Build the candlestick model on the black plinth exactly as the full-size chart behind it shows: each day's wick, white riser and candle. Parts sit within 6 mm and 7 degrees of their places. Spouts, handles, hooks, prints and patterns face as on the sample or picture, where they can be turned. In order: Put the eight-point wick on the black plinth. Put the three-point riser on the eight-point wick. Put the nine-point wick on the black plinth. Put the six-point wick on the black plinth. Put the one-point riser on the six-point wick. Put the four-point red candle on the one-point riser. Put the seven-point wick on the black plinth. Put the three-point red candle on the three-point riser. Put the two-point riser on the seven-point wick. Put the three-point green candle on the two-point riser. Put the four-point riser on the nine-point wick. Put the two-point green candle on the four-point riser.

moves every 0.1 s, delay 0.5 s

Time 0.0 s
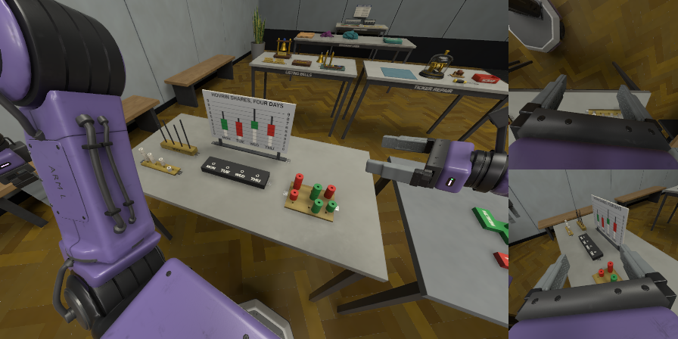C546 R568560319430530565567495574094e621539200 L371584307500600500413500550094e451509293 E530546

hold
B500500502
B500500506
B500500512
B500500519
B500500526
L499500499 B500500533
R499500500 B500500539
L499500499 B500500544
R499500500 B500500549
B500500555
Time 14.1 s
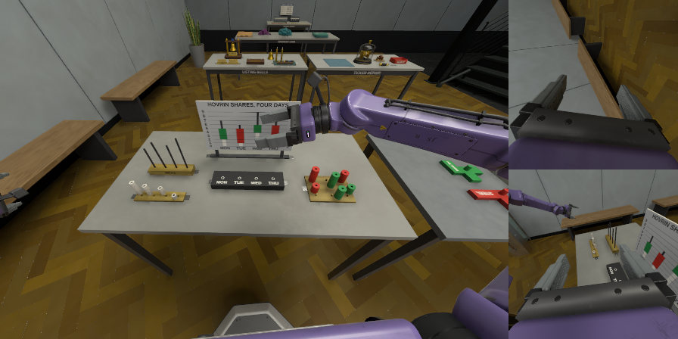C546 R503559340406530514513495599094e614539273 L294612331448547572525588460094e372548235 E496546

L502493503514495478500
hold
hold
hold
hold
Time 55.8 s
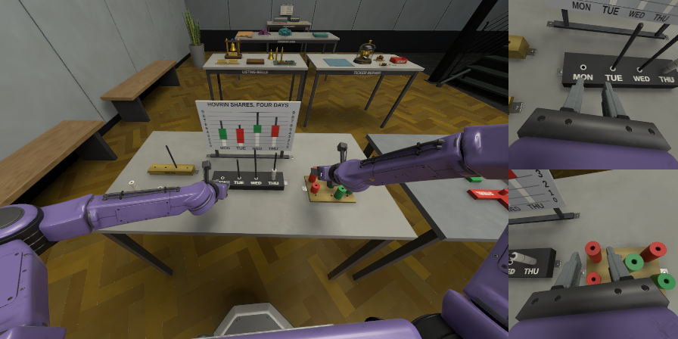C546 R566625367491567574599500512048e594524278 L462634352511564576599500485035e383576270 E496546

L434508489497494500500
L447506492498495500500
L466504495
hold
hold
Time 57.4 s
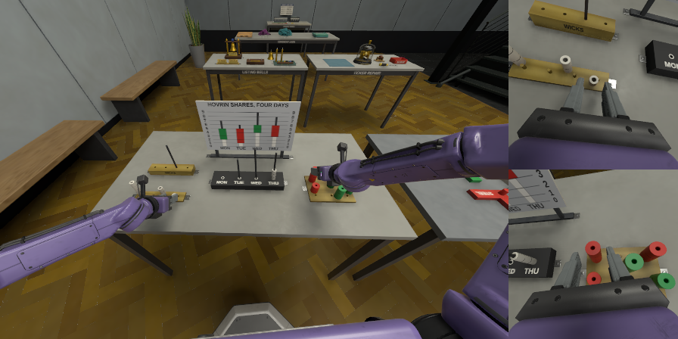C546 R566625367491567574599500512048e594524278 L416641344501569573600500499035e369576241 E496546

L500499500
L500497500
L500490500
L502481500
L510472501500501500500
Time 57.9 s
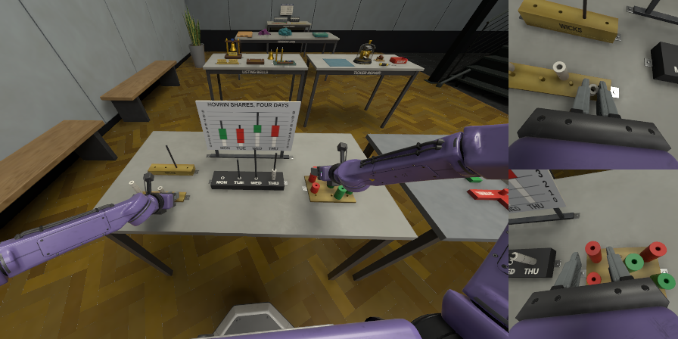C546 R566625367491567574599500512048e594524278 L416644348501569572600500499017e370576245 E496546

L521466503500502501500
L539464506500504500500e505493518
L554464508500506500500e511493530
L566467509500507500500
L572469510500508500500
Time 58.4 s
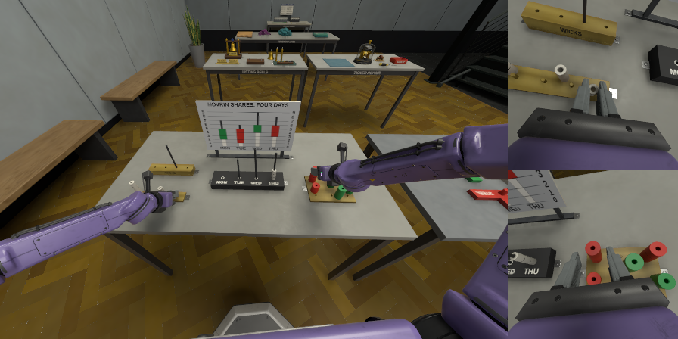C546 R566625367491567574599500512048e594524278 L416640348501569572600500499017e369575244 E496546

L574471510500508500500
L575472511500508500500
L574472511501508500500
L571474510500507500500
L562476508501506500500
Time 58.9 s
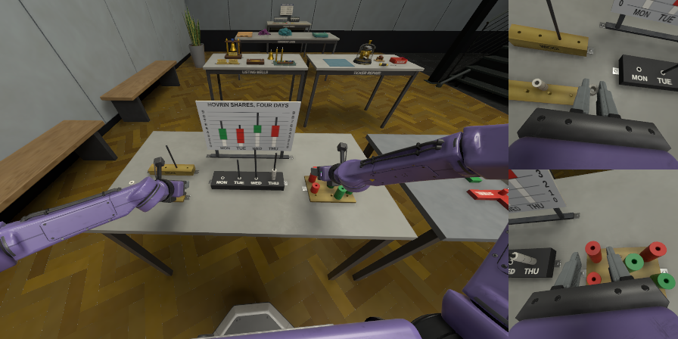C546 R566625367491567574599500512048e594524278 L435627352505569572600500492017e373572255 E496546

L550481506500505500500
L532488503
L517493502
hold
hold
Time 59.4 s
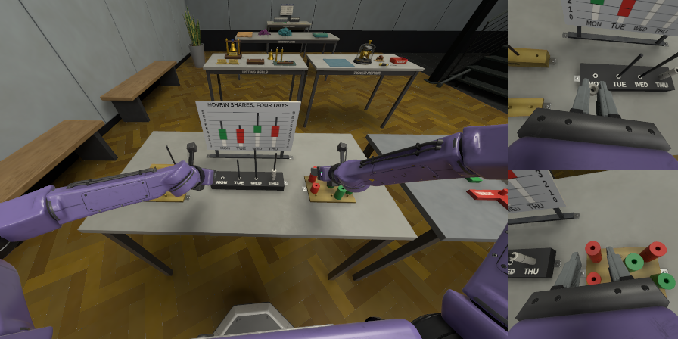C546 R566625367491567574599500512048e594524278 L463617356512569571598500483017e386566273 E496546

hold
hold
L505493507
L512486515
L521480528
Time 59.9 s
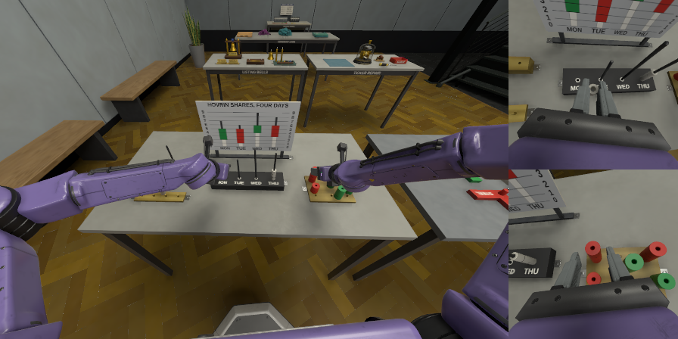C546 R566625367491567574599500512048e594524278 L471614357514569571598500480017e391564278 E496546

L529480536
L529488537
L525497531
L516506520e518509512
L508511510
L503514504
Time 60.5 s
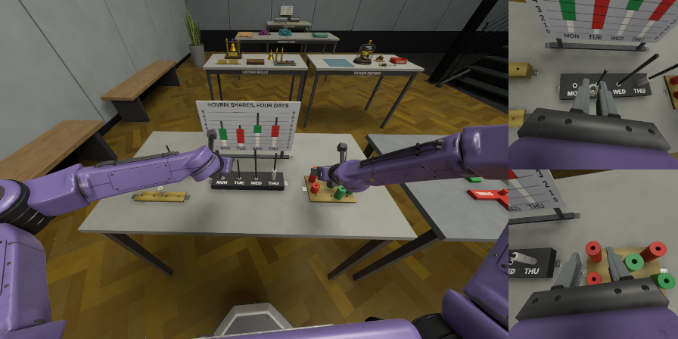C546 R566625367491567574599500512048e594524278 L476609364514570570598500480017e397562282 E496546

L501514501
L501511500
hold
hold
hold
